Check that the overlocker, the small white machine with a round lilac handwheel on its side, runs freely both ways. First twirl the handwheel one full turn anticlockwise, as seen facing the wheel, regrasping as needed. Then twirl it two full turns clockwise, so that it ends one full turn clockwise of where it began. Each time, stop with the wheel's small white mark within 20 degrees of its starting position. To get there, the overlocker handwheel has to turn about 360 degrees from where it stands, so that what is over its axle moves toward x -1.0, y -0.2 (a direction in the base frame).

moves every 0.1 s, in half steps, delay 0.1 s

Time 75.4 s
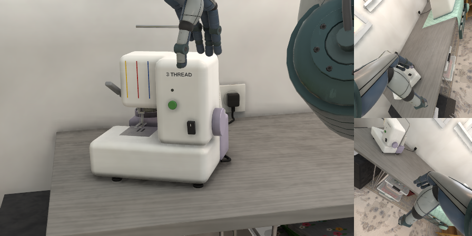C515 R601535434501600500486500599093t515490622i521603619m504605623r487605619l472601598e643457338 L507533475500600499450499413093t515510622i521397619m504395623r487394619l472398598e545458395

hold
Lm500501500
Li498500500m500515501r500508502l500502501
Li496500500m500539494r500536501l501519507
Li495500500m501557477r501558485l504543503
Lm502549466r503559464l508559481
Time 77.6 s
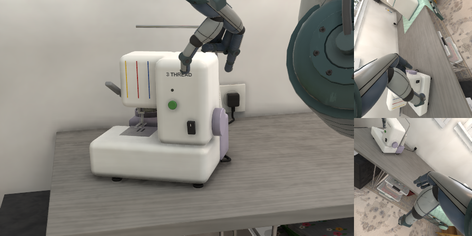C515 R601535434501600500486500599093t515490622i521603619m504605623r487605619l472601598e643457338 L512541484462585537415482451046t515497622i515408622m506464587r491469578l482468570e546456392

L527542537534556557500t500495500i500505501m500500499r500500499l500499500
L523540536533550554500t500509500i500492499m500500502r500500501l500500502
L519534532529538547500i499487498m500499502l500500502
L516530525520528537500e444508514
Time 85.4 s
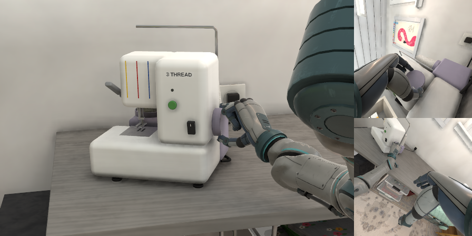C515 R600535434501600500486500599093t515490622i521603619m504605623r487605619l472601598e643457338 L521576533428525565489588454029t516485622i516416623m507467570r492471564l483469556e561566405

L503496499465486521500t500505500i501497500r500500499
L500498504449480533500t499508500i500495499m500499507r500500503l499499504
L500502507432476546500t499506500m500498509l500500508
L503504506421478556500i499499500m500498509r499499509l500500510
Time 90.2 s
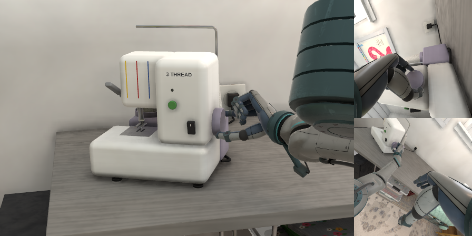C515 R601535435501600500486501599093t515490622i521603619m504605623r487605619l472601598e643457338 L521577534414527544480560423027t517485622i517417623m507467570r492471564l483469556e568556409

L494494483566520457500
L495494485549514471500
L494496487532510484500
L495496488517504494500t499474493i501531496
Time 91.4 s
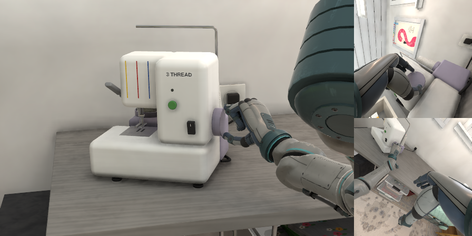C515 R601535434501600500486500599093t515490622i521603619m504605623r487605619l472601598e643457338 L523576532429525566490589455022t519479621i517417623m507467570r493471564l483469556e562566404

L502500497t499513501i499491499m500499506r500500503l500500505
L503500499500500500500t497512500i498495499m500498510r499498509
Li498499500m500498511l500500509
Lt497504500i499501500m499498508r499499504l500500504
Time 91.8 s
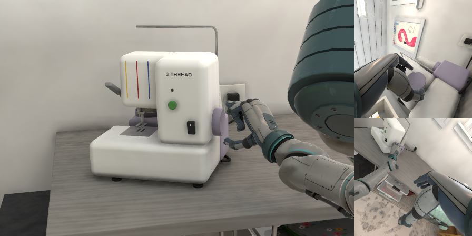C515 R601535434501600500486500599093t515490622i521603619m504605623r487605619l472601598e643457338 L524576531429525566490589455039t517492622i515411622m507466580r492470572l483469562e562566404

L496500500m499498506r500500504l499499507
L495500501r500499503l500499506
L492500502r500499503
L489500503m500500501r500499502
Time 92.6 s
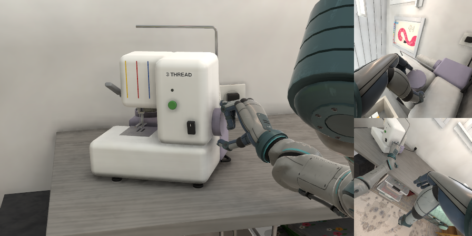C515 R601535434501600500486500599093t515490622i521603619m504605623r487605619l472601598e643457338 L521576532429525566490589455042t515494622i515411622m506464586r492468578l482468571e560566405

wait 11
Lt500498500i500503501
Lt500490500i500505501
hold
L500500500497498501500t500494500i500501500
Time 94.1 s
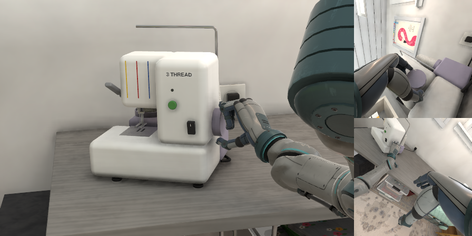C515 R601535434501600500486500599093t515490622i521603619m504605623r487605619l472601598e643457338 L521576532429525566490589455033t515487622i515414623m506464586r492468578l482468571e560566405

L502500501490496506500t500497500i500511501m500500499r500501498l501500499
L502500504480492511500t501483497i502527499m500501496r500501496l501501497
L504500505465486521500t502468491i504541493m501502496l501501496
L503504506447482532500t503465489i504540492m501502496r500501496l502501496
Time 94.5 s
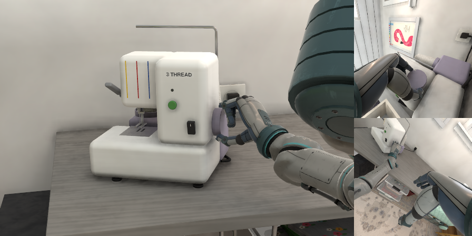C515 R601535434501600500486500599093t515490622i521603619m504605623r487605619l472601598e643457338 L521575532422527557485580442029t515485622i515418623m506465583r492469576l482469567e564563406

L505506507432480546500t503463487i505543490m500502496r500501496l502500496
L505508507421478556500m500501496r500501496l501500496
L505510507417482560500t503464488m500501496r500501496l501501496
L503514506416490565500t504467489m500501496r500501496l501501496
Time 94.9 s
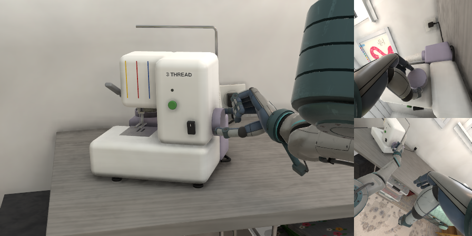C515 R601535434501600500486500599093t515490622i521603619m504605623r487605619l472601598e643457338 L521575533406516530476529407026t512483622i520417623m507467578r492470571l484469562e570548413

L502514501417500568500t507470491i499541491m500501496r500501496
L499514497418506566500t510473492i498536493m500501496r500501496l500500498
L499512495416512565500t510477494i501532495m500501496r500501496
L495510493415518564500t506480495i504527497m500500497r500500496l500499499
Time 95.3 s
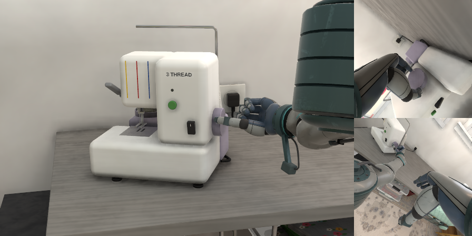C515 R601535434501600500486500599093t515490622i521603619m504605623r487605619l472601598e643457338 L521576534408483534478451416027t515484622i513417623m507468573r492472567l483470558e569538418

L493508489415526559500t504484497i504523499m500500497l500499499
L489504487415530555500t503486498i503520499m500499498r500500497l500499499
L487500486415534548500t503487498i503519499r500500497
L483496486411538541500t503483496i503524498
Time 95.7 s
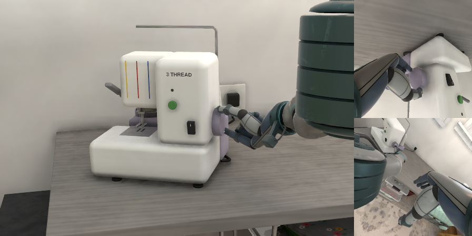C515 R601535434501600500486501599093t515490622i521603619m504605623r487605619l472601598e643457338 L521577534428482567493406467028t515485622i513417623m507468570r492472564l483469556e570523420

L483490486410540536500t504479495i504527497
L485486487412538528500i504526498
L487484490419534520500t504480496
L488482493430530513500i504525498
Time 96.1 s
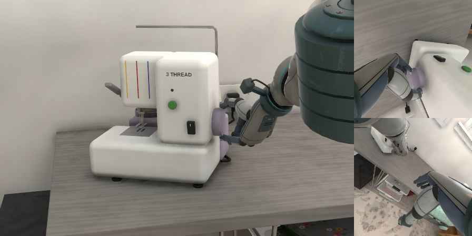C515 R601535435501600500486501599093t515490622i521603619m504605623r487605619l472601598e643457338 L521577533448514584509403522028t515485622i513417623m507467570r492472564l483469556e549502427

L487482495448520507500t503479495i504528497
L487484495467512504500t503477494i505531496
L488488493485506503500t503477494
hold
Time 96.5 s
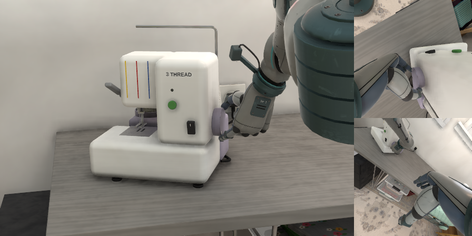C515 R601535435501600499486501599093t515490622i521603619m504605623r487605619l472601598e643457338 L521577533458537583515413546027t514484622i513417623m507467570r492472564l483469556e540505428

hold
L489490496t503482496i504524498
L490492497502498504500t501493499i501509500r500500499
L492494498511494502500t500501500i500499500r500500499
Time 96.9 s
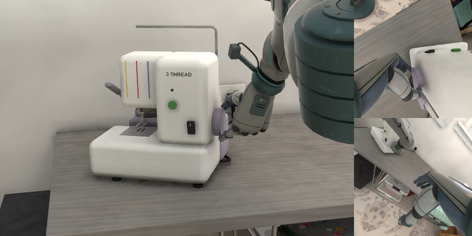C515 R601535435501600500486501599093t515490622i521603619m504605623r487605619l472601598e643457338 L521577533458537583515413546028t514484622i513416622m507467570r492472564l483469556e540505429

L493496496522490501500t500504500i500498500r499500500
L496502495540482498500t501506500i500497500r499500500
L499510497558474492500t501508500i502498500m500499507r500500504l500500502
L503514499571466485500m500499511r500498509l500500509
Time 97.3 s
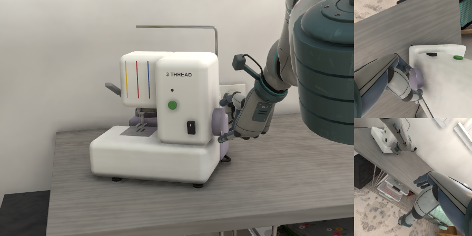C515 R600535434501600500486500599093t515490622i521603619m504605623r487605619l472601598e643457338 L520576533448513584508403521036t514490622i513411622m507467572r492472565l483469557e549503427

L504514500579462479500i502500500m500498511l500500510
L507510504586460471500m500497508r500499504l500500505e609608468
L510508506588460463500t500501500m499498506r500499503l500500505
L514506508589464454500r499499503
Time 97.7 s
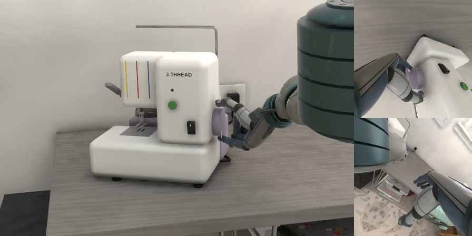C515 R601535434501600500486500599093t515490622i521603619m504605623r487605619l472601598e643457338 L520576533424480562491409460041t515494622i515411622m506465584r492470574l482469566e569522421

L509506508587466449500m500499502r499499503
L506504506585470445500r500499502l500499502
L504500505583476440500
L503498502583482437500r500500501l500499502
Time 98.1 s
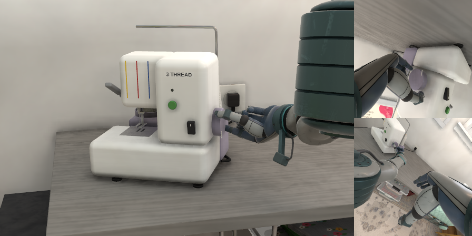C515 R601535434501600500486500599093t515490622i521603619m504605623r487605619l472601598e644457338 L521576534405490529476467409042t515494622i515411622m506464586r492468578l482469569e568538418

L500496500582488434500
L498496499582498434500
L495494497582506434500l500499501
L494496494584512435500
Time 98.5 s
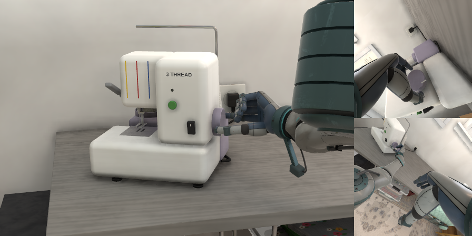C515 R601535434501600500486500599093t515490622i521603619m504605623r487605619l472601598e643457338 L521576534406518530476529408042t515494622i515411622m506464586r491469579l482468570e570547414

L492496493582518439500
L492500493574522448500
L491502492565522459500
L491504495548518472500
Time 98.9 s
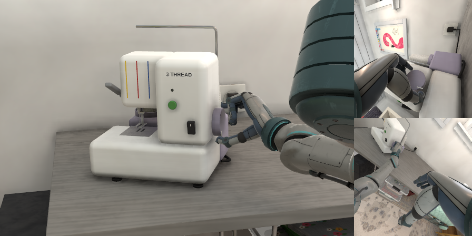C515 R601535434501600500486500599093t515490622i521603619m504605623r487605619l472601598e644457338 L521576533423529557486580442042t515494622i515411622m506464586r491469579l482468570e565562407

L492504498530512485500
L494502499516506493500
hold
hold
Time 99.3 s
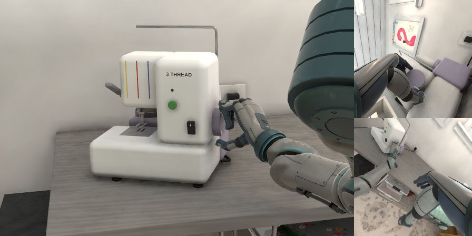C515 R601535434501600500486500599093t515490622i521603619m504605623r487605619l472601598e644457338 L520576533429525566490589455042t515494622i515411622m506464586r491469579l482468570e561565406

hold
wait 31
Lt500490500i500510501
L500500500500498500500t501491500i501518501m500501499r500500498l501500499
Lt500499500i500508501m500500501r500500499l501500500
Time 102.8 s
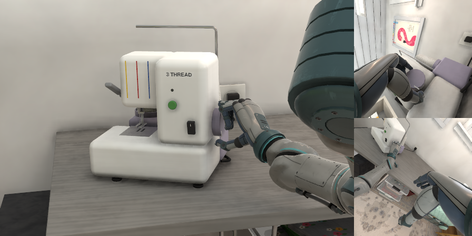C515 R601535434501600500486500599093t515490622i521603619m504605623r487605619l472601598e643457338 L520576533429525566490589455035t515489622i515415622m506464586r491469579l482468570e561565406

L500502500497498501500t500497500i500507500
L500502500490496506500t501485498i502523498m500501498r500501497l501500499
L501502503480494511500t502470493i504539493m500502496r500501496l501501496
L502502504465488521500t502464490i505545489m500502496r500501496
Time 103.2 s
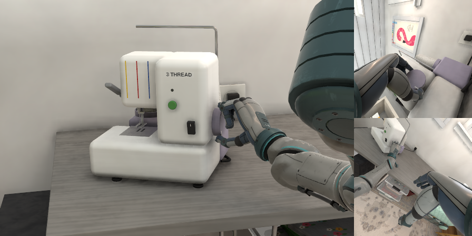C515 R601535434501600500486500599093t515490622i521603619m504605623r487605619l472601598e643457338 L520576533426526562488586450031t515487622i515418623m507464586r491469577l482468569e562564407

L504504505447482532500t502467491i504542490m500502496r500501496l502501496
L505504507433478544500t502469492i503539491m500502496r500501496l502500496
L505506507421478556500t501472493i506537493m500501496r500501496l501500496
L506508506417484563500t501476494i506533495m500501496r500501496l501501496
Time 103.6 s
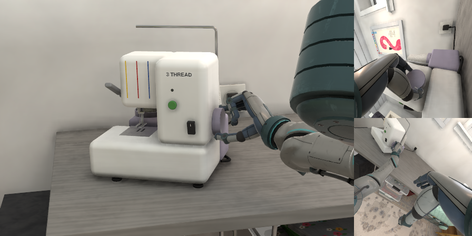C515 R601535434501600500486500599093t515490622i521603619m504605623r487605619l472601598e643457338 L520576534411524540478553418029t516487622i513419623m507467580r492470572l484469563e569551412

L504508505416490565500t500480496i505529497m500501496r500501496l500501496
L502510501418498566500t500482497i504526498m500501496r500501496l500500497
L501508498418504566500t502484497i502524497m500501496r500501496
L499508497418512566500t503478496i502529496m500500496r500500496l500499498
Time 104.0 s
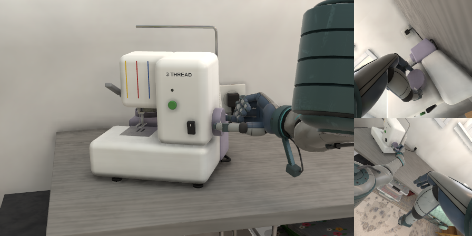C515 R601535434501600500486500599093t515490622i521603619m504605623r487605619l472601598e643457338 L520576534404497526474484405029t513487622i516419623m507468575r492471568l483470558e567540418

L497504494417520563500t504472493i503534493
L496502491415526559500i503531494m500499498r500500497
L493498492415530555500t502474494i503529495m500499498r500500497
L490494490415536548500t501478496i502526497
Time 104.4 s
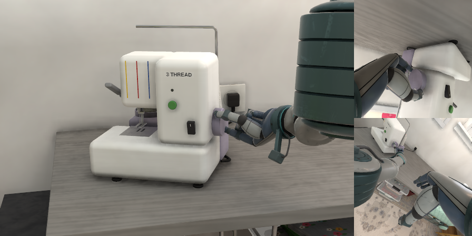C515 R601535434501600500486500599093t515490622i521603619m504605623r487605619l472601598e644457338 L520577534419477554487417445029t515488622i515420623m507468571r492472565l483469556e569528420

L490490490413538542500t500482497i502522498
L491486492413540535500t500485497i502520498m500500499
L491484495415540527500t502479496i504526497
L494482499422536519500t502476495i504529496
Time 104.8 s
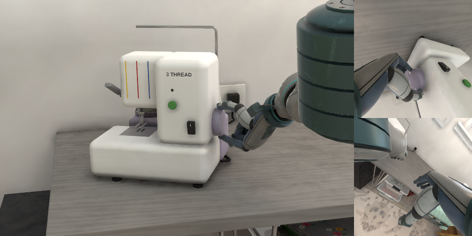C515 R601535434501600500486500599093t515490622i521603619m504605623r487605619l472601598e644457338 L520577533440499580503400501030t515488622i514419623m507467570r492472564l483469556e555505426

L495480501431530511500t501477495i503528496
L495482501448522507500t500478495i502527496
L495484501467514504500t500479496
L496488502485508503500t501481496
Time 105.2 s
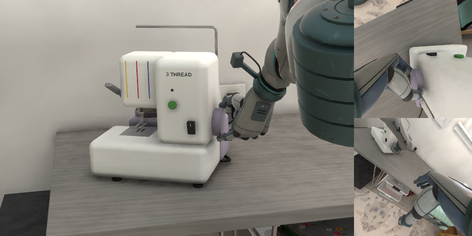C515 R600535434501600500486500599093t515490622i521603619m504605623r487605619l472601598e644457338 L520577533455533583515411543029t515486622i514418623m507467570r492472564l483469556e540505428

Lt501482497i504527497
L497492501500500500500t501484497i504526497
hold
Lt500487498i502522498
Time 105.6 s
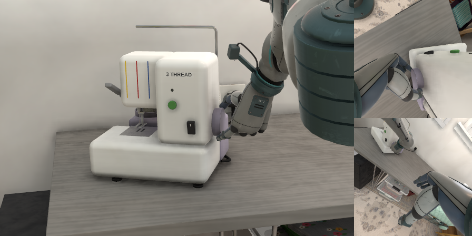C515 R601535434501600500486500599093t515490622i521603619m504605623r487605619l472601598e643457338 L520577533458537583516413547029t515486622i515418623m507467570r492472564l483469556e539506429

Lt500494499i501509500r500500499
L497492501503498502500t500501500i500499500r500499500
L500494500511496502500t500503500i500498500r499500500
L501500498519492499500t500506500i500498500r500500499
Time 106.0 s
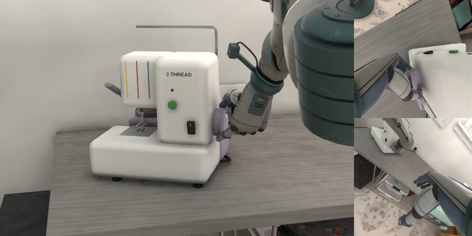C515 R601535434501600500486500599093t515490622i521603619m504605623r487605619l472601598e643457338 L520576533456532584515411543033t514487622i514411622m507467570r492471565l483469556e540505428

L504506498534484497500t501507500i501498500m500499507r500500504l499500504
L507512500555476493500m500499511r500501506l500500508
L504514500570470487500i501500500m500498511r499498509l500500510
L504514500578464481500i500501500m500497508l500500505
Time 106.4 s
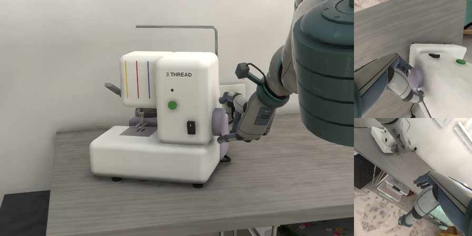C515 R601535434501600500486500599093t515490622i521603619m504605623r487605619l472601598e643457338 L520576533443505582505401510040t515493622i515410622m507466580r492471571l482469563e553504426

L506512501583460472500m499498506r500499503l500500505
L509510505586460464500r500499503l500500504
L512508507588462456500m500499503r500499503
L512508507588466452500l500499502
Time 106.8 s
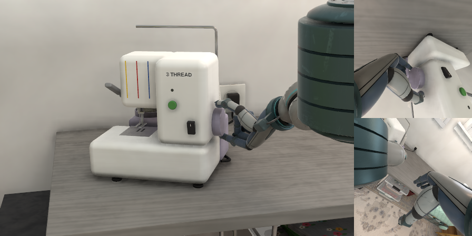C515 R601535434501600500486500599093t515490622i521603619m504605623r487605619l472601598e643457338 L520576533419478555487416448041t515494622i515411622m506464586r492469577l482469568e569525421

L509504505585470445500l500499502
L504502505583474440500
L502498504582482439500
L500498500581488436500l500499501
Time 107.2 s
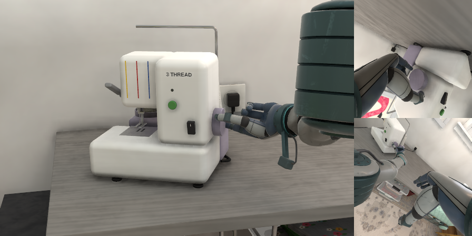C515 R601535434501600500486500599093t515490622i521603619m504605623r487605619l472601598e643457338 L521576534404493527475473407041t515494622i515411622m507464587r491469578l482468570e568538418

L498496499582496434500
L497494498582504434500e511558469
L494496494581512436500
L493498492583518437500
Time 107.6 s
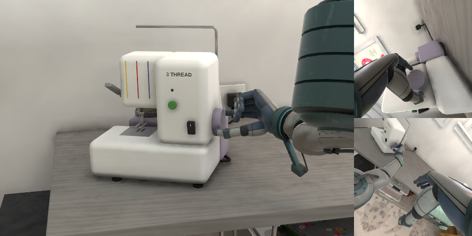C515 R601535434501600500486500599093t515490622i521603619m504605623r487605619l472601598e643457338 L521576534409522535477543412041t515494622i515411622m507464587r491469578l482468570e570550412

L492500493578520446500
L492502493569522457500
L491504495552518470500
L490504497533512482500
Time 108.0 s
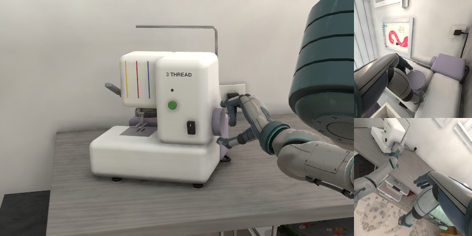C515 R601535434501600500486500599093t515490622i521603619m504605623r487605619l472601598e644457338 L521576533426527561488584448041t515494622i515411622m507464587r491469578l482468570e563563407

L494502499518506492500
hold
hold
L498500499500500500500
